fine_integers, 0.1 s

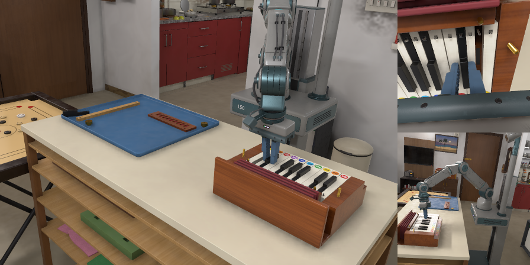R 572 317 97, -15 0 -99, -2 -100 1, 14. Base. Camera 1388 765 551, -69 -60 -39, -67 74 4
57183,31724,9729,31287,-265,-2346,1369,0,0,0

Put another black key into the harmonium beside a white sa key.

57192,31741,10212,31291,-252,-2349,2473,1,0,-1
